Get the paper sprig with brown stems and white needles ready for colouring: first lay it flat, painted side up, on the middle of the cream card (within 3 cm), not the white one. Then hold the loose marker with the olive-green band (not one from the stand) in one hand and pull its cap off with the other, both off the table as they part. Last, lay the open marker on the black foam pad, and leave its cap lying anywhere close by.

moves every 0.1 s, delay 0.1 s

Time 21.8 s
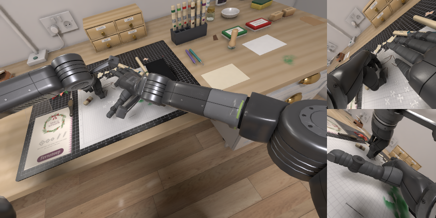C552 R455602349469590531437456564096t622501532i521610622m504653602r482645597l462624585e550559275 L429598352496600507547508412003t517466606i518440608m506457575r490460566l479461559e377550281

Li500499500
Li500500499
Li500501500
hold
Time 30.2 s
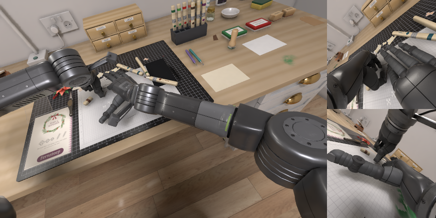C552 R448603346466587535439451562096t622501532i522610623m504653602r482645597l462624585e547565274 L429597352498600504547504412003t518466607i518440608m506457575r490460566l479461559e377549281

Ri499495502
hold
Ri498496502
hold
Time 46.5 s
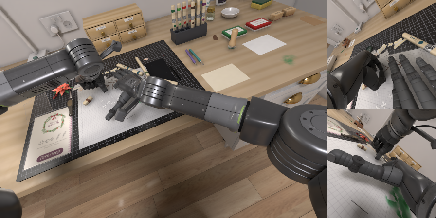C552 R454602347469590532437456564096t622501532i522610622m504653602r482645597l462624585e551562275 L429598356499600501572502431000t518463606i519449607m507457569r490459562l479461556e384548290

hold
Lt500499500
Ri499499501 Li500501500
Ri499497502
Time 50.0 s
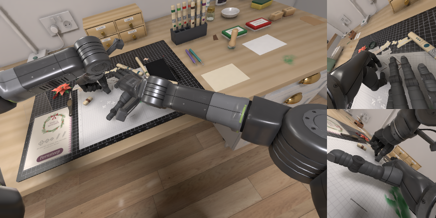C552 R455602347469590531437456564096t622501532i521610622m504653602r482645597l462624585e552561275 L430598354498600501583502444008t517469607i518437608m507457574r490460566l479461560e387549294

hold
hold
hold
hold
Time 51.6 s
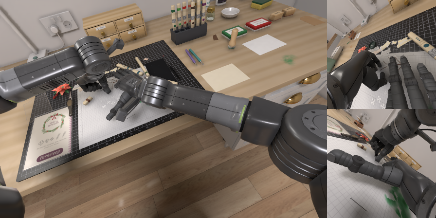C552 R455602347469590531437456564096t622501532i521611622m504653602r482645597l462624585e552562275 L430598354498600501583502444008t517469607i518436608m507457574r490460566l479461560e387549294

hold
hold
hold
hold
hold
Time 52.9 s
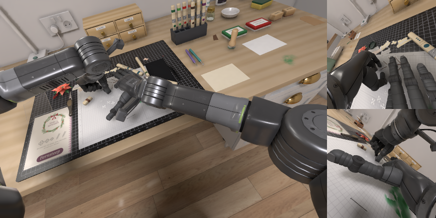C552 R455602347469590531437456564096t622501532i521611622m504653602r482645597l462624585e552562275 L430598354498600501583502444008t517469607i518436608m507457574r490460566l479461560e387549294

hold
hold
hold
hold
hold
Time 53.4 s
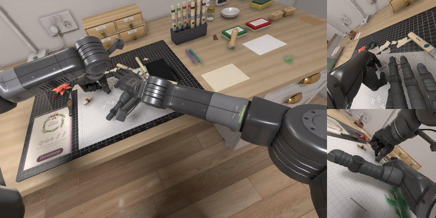C552 R455602347469590531437456564096t622501532i521611622m504653602r482645597l462624585e552562275 L430598354498600501583502444008t517469607i518436608m507457574r490460566l479461560e387549294

hold
hold
hold
hold
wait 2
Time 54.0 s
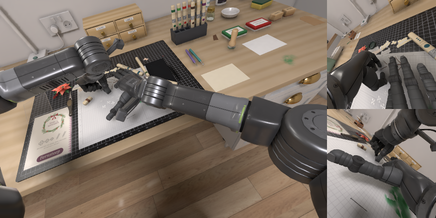C552 R455602347469590531437456564096t622501532i521611622m504653602r482645597l462624585e552562275 L430598354498600501583502444008t517469607i518436608m507457574r490460566l479461560e387549294

hold
hold
hold
hold
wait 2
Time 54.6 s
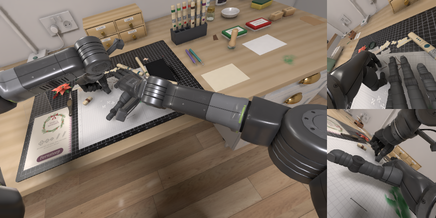C552 R455602347469590531437456564096t622501532i521611622m504653602r482645597l462624585e552562275 L430598354498600501583502444008t517469607i518436608m507457574r490460566l479461560e387549294

hold
hold
hold
hold
hold
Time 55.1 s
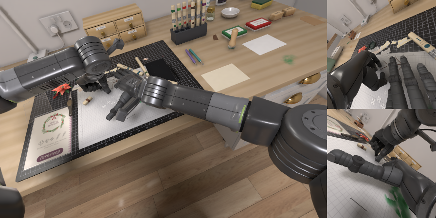C552 R455602347469590531437456564096t622501532i521611622m504653602r482645597l462624585e552562275 L430598354498600501583502444008t517469607i518436608m507457574r490460566l479461560e387549294

hold
hold
hold
hold
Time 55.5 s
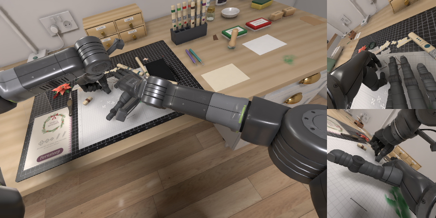C552 R455602347469590531437456564096t622501532i521611622m504653602r482645597l462624585e552562275 L430598354498600501583502444008t517469607i518436608m507457574r490460566l479461560e387549294

hold
hold
hold
hold
hold
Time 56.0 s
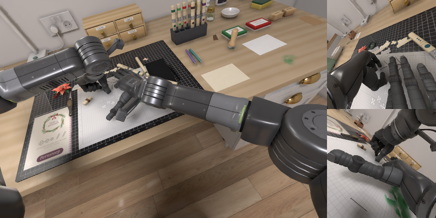C552 R455602347469590531437456564096t622501532i521611622m504653602r482645597l462624585e552562275 L430598354498600501583502444008t517469607i518436608m507457574r490460566l479461560e387549294

hold
hold
L500498501501500501500
L499498503501501502500
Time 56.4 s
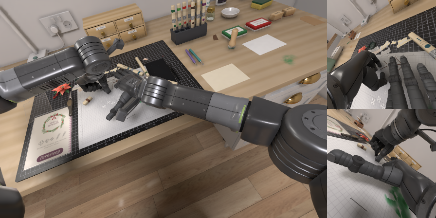C552 R455602347469590531437456564096t622501532i521611622m504653602r482645597l462624585e552562275 L430598354498600501583502444008t517469607i518436608m507457574r490460566l479461560e387549294

L499499502
L500499500501501501500
hold
hold
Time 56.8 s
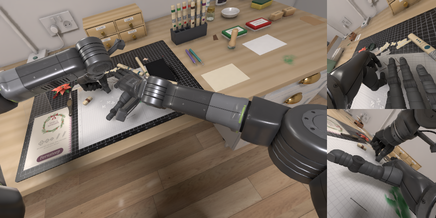C552 R455602347469590531437456564096t622501532i521611622m504653602r482645597l462624585e552562275 L430598355496600502582505443008t517469607i518436608m507457574r490460566l479461560e387549294

hold
hold
hold
hold
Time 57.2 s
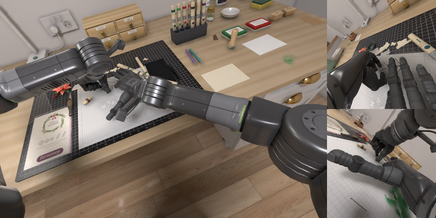C552 R455602347469590531437456564096t622501532i521611622m504653602r482645597l462624585e552562275 L430598355496600503582505443008t517469607i518436608m507457574r490460566l479461560e387549294

Lt500495500i500505500
hold
Li501505500
Li501506500
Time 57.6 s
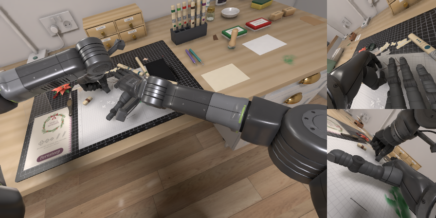C552 R455602347469590531437456564096t622501532i521611622m504653602r482645597l462624585e552562275 L430598355496600503582505443002t517465607i518441608m507457574r490460566l479461560e387549294

hold
Lt500499500i500506500
Lt500500498i500503498r500500499l500500499
Lt501498498i501504498m500500497r500500497l500500498
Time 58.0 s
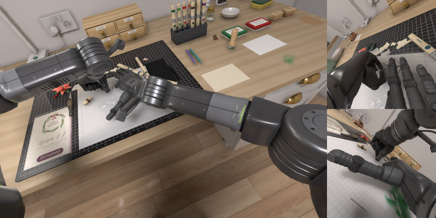C552 R455602347469590531437456564096t622501532i521611622m504653602r482645597l462624585e552562275 L429598355496600503582505443000t517465607i518445609m507457574r490460566l479461560e387549294

Lt501497498l501500497
Lm500500497r500500497
Ri500499501 Lm500500497l500499498
hold
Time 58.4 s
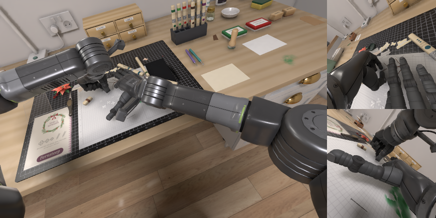C552 R455602347469590531437456564096t622501532i521611622m504653602r482645597l462624585e552562275 L429598355496600503582505443000t517466607i519446609m507457571r490460563l479461557e387549294

Ri501498501 Lr500499498l500499499
hold
hold
Ri500497501
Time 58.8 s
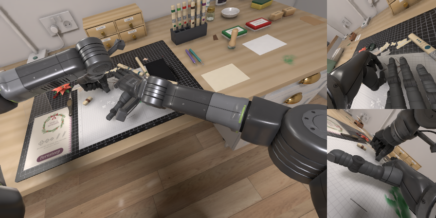C552 R455602347469590531437456564096t622501532i522610622m504653602r482645597l462624585e552562275 L430598355496600503582505443000t517466607i519446608m507457569r490459561l479460556e387549294

hold
hold
Ri499498501
Ri499494502
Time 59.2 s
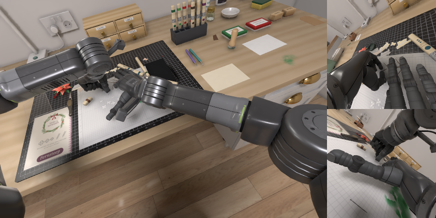C552 R455602347469590532437456564096t622501532i522610622m504653602r482645597l462624585e552562275 L430598355496600503582505443000t517466607i519446608m507457569r490459561l479460555e387549294

Ri499492503
R501500499i499492503
Rt500500499i500499500m500499501r500501499l500501499
R502500499i500502499
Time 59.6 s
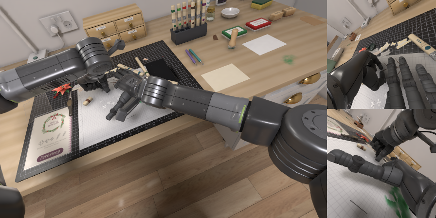C552 R454602347469590532437456564096t622501532i521608623m504653602r482645597l462624585e552562275 L430598355496600503582505443000t517466607i519446608m507457569r490459561l479460555e387549295

R503499498i501501500
R504499498r500501499l500501499 L500498499
R504499497i501501500m500499501 L500497499
R504499497i500501500 L500495499
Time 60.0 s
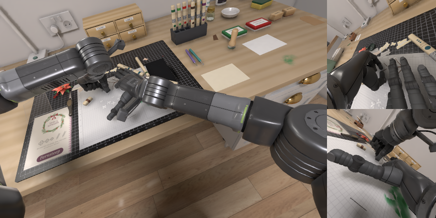C552 R455602347469590531437456564096t622501531i522610623m504652602r482647596l462625583e552562275 L429598355496600502582505443000t517466607i519446609m507457569r490459561l479460555e387549294

Rr500501499 L499494498
R502499498l499501499 L499493497
Rt500500499i499499500 L499494497
Rr500501499 L499494497
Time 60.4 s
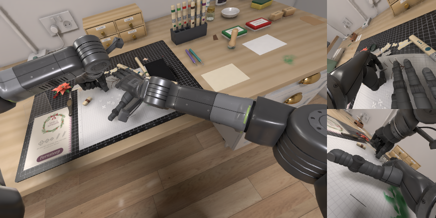C552 R456602346469590531437456564096t622501531i522611622m504652603r482647595l461626582e554562274 L429596355496600503582505443000t518466607i519446608m507457569r490459561l479460555e387548294

L499494497
hold
hold
Rr500501499
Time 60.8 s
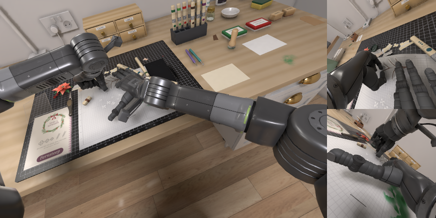C552 R456602346469590531437456564096t622501530i521611622m504652603r482648594l461626582e554562274 L429595354496600503582505443000t518466608i519447608m507457569r490459561l479460555e386548293

Ri500499500
Ri501499500
hold
hold
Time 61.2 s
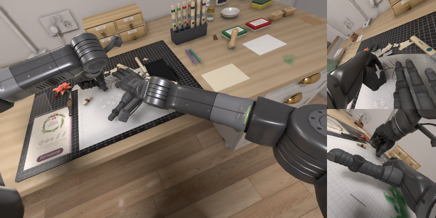C552 R456602346469590531437456564096t622501530i522611622m504652603r482649593l461626582e554562274 L429595354496600503582505443000t518466608i519447608m507457569r490459561l479460555e386548293

hold
hold
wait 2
Ri500499500
Ri499499500
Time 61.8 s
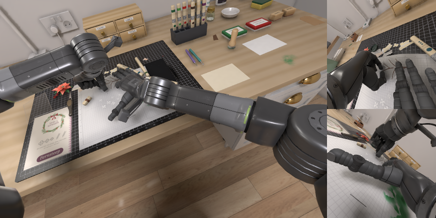C552 R456602346469590531437456564096t622501530i522610622m504652603r482649593l461626582e554562274 L429595354496600503582505443000t518466608i519447608m507457569r490459561l479460555e386548293

hold
L500498498
L498498498
L496498497
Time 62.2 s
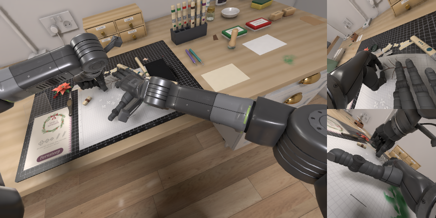C552 R456602346469590531437456564096t622501530i521610621m504652603r482649593l461626582e554562274 L428595354496600503582505443000t518466608i519447608m507457569r490459561l479460555e386548293

Ri501499500 L495498497
L495498496
L495498496
Ri500499500 L495498496
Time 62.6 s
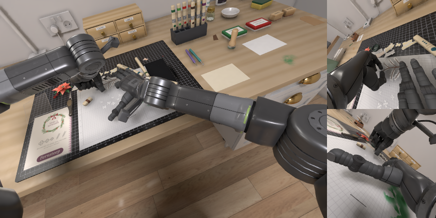C552 R456602346469590531437456564096t622501530i522609621m504652603r482649593l461626582e554562274 L426595353496600503582505443000t518466607i519446608m507457569r490459561l479460555e385548292

L495498497
hold
hold
hold
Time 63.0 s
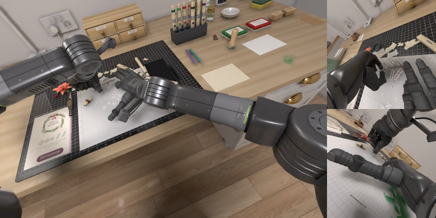C552 R456602346469590531437456564096t622501530i522609621m504652603r482649593l461626582e554562274 L425595353496600503582505443000t518466607i519446608m507457569r490459561l479460555e384548290

hold
L500498498
hold
hold
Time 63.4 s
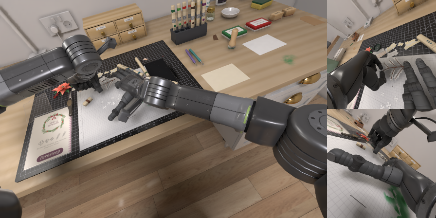C552 R456602346469590531437456564096t622501530i522609621m504652603r482649593l461626582e554562274 L425595352496600503582505443000t518466607i519446608m507457569r490459561l479460555e384548290

hold
hold
R505489496
R510479493
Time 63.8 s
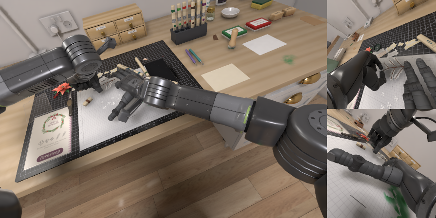C552 R456602346469590531437456564096t622501530i522609621m504652603r482649593l461626582e554562274 L424594352496600503582505443000t518466607i519446608m507457569r490459561l479460555e383548290

R517470489500501500500
R524468485500502500500i500499500 L501498499
R534468481500503500500 L502492500500501500500
R542473478500505500500 L505485502500503500500
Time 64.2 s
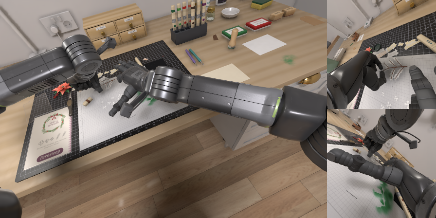C552 R464590342470590532438456565096t622501530i522608621m504652603r482649593l461625582e563556274 L425594352496600502582505443000t518466607i519446608m507457569r490459561l479460555e384548290

R546478476499506500500i500499500 L514479505500507500500
R547480476499507500500 L524478508499511500500e512491513
R547481476500507500500 L535481510499515500500
R547481476500507500500i500499500 L544484512499518500500
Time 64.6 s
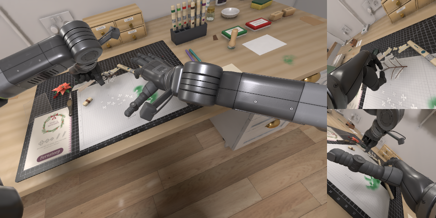C552 R483581333473590535445456571096t622501530i522607621m504652603r482649593l461625582e581553269 L431587356496600502575504434000t518466607i519446608m507457569r490459561l479460555e386546293

R548482476499506500500 L548486512499519500500
R548482476499506500500 L548486512500518500500
R548483476499507499500i500499500 L549489510500518500500
R548485476499508499500 L550492507499517499500e527492519
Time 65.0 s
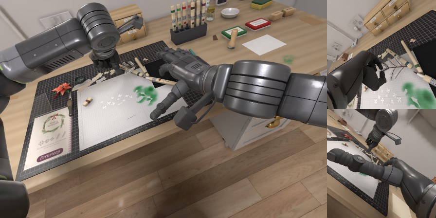C552 R503574323476590537452455575096t622501530i522606621m504652603r482649593l461625582e598549259 L451582361497600502555503417000t518466607i519446608m507457569r490459561l479460555e395544302

R550488477500508500500 L551495504499517499500
R550491478500508500500i500499500 L550496502500515500500
R551493479499509500500 L551499501500515500500
R550494479499509500500 L551499500500515500500
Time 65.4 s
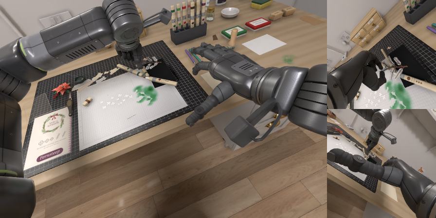C552 R523569314480590540461455581096t622501530i522604621m504652603r482649593l461625582e613547245 L472580363497600501534502406000t518466607i519446608m507457569r490459561l479460555e406541309

R551495479500509499500i500499500 L551498500499515500500e533496514
R550494479500509499500 L551498500499515499500r499500500e533495512
R550494479500509500500 L549498501500515499500i500501500e533497511
R532496486499506500500i500499500 L532499500500510500500
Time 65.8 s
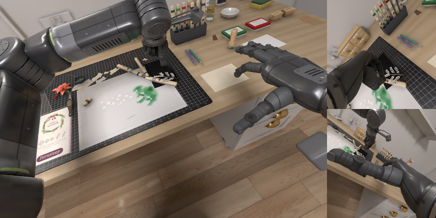C552 R544567306486590542472456585096t622501530i521603622m504652603r482649593l461625582e624546226 L493580364497600500513500401000t518462605i520448607m507457569r490459561l479460555e420540315

Lt500499500
hold
Ri500499500 Li500501499
Lt500499500
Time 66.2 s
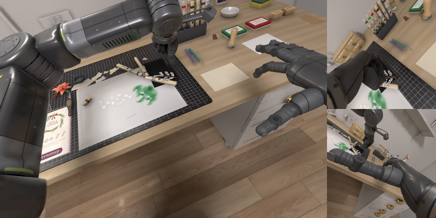C552 R550567304488590542475456586096t622501530i521602622m504652603r482649593l461625582e627546218 L498580364497600500507500400000t518462605i519449607m507457569r490459561l479460555e425539317

R500499499
R503499498t500499502i499492504m500502499r500497504l500499501 L500499499500502500500t500500501i500500501
R513498494500502500500 L499499499500507500500t500508509i498490510m500500502r500500502l500501501
R524497489500504500500t500500501i500495503m500501499 L498500499500513500500t498525517i496470517m499500504r500500503l500500502
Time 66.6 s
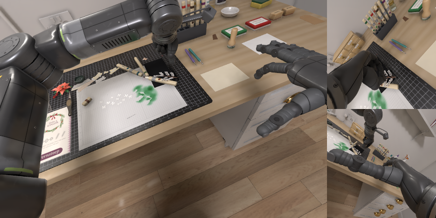C552 R551567303488590542475457587096t622501531i521598624m504653602r482647595l461624584e627546217 L498580364497600500505500400000t518462606i519448608m507457569r490459561l479460556e425539317

R533496485500506500500i500502501l499502498 L498500498500517499500t498534516i496463515m499500505r500499503l500500502
R537495484500506500500i500505500 L498501498500519499500t498528509i498472507r500500502l500500502
R537496484500506500500i500506500l500502498 L498501498500519499500t499517502i500484501r500500502
R535497485500506500500i500507499l501499501 L498501499500519499500t499507500i500493500
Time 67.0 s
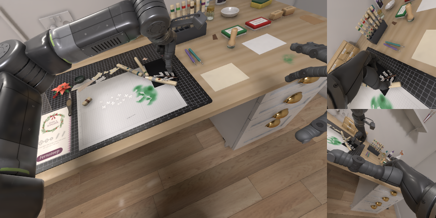C552 R565565298491590543482456588096t622501531i521599625m504653602r482646597l461625583e630546204 L497580363497600500480500402047t516496624i515411625m506457574r490459564l478460558e419541315

R531497487500505500500i501508498 L498500499500520499500t499503500l501501501
R526496489500504500500i501507497l500501499 L498501499500520499500e488502495
R522497491500504500500l499503496 L498501499500519499500
R517497492i500503499 L498500498500519499500
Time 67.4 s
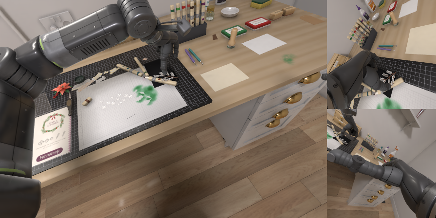C552 R577564293494590543488456589096t622501531i522607624m504653602r482646597l462623586e630547190 L497581363499600501454500411055t515501624i515405625m506457574r490459566l479461559e413543313

R510499495l500501499 L497501498500519500500
R503499498500501500500l500501499 L498500499500519499500
L498500499500519499500
L498501499500520499500
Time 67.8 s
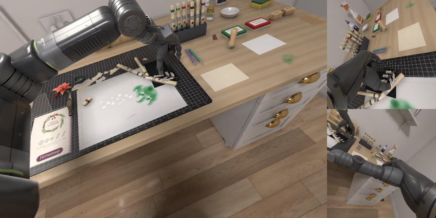C552 R581564292495590544490456589096t622501531i522610623m504653602r482646597l461625584e630547185 L497582363500600501431501427055t515501624i515405625m506457574r490459566l479461559e409545312

L498500499500520499500
L498501499500520500500
L498501498500519500500
L498501498500519499500
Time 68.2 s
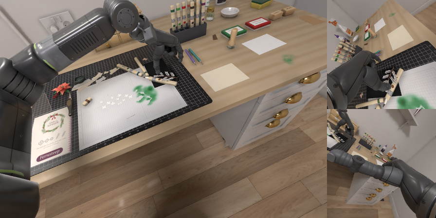C552 R581564292495590544490456589096t622501531i522610623m504653602r482646597l461625583e630547185 L496583363501600501414501450055t515501624i515405625m506457574r490459566l479461559e408547311

L498500499500520499500
L498500499500520499500e506502503
L498501498500519500500
L498501499500519500500
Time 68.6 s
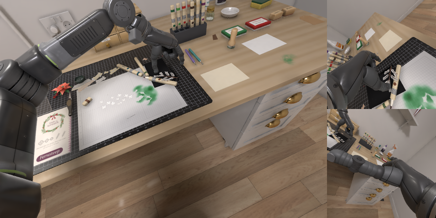C552 R581564292495590543490456589096t622501531i522610623m504653602r482646597l461625583e630547185 L495583363502600500403502475055t515501624i515405625m506457574r490459566l479461559e410549312

L498501499500520499500
L498500499500520499500
L498500498500519500500
L499501498500519500500
